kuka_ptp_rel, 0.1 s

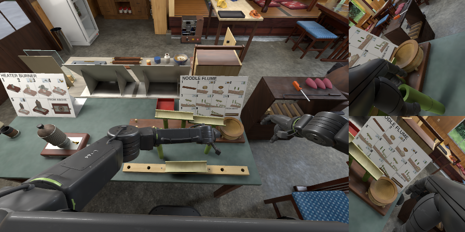R joints 101 93 -121 127 49 -46 49, 423 -369 290, 0 0 -100, 100 1 0, 72, tips 13 -3 105, 18 81 106, 3 82 106, -11 82 102, -23 82 89. L joints 53 -3 -94 69 28 -47 46, 457 -185 121, 1 0 -100, -71 71 0, 42, tips 13 -17 105, 17 -87 105, 3 -57 105, -11 -57 103, -23 -54 92. Torso joints 908. Base. Camera 128 -1 769, 60 2 -80, 3 -100 0

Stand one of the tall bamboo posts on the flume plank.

L: GRIP(36.4)
L: SET_thumb({thumb_x 0.0, thumb_y -1.1, thumb_z 0.0})
L: SET_middle({middle_x 0.0, middle_y 1.5, middle_z 0.0})
L: SET_ring({ring_x 0.0, ring_y 1.8, ring_z 0.0})
L: SET_little({little_x 0.0, little_y 1.5, little_z 0.0})
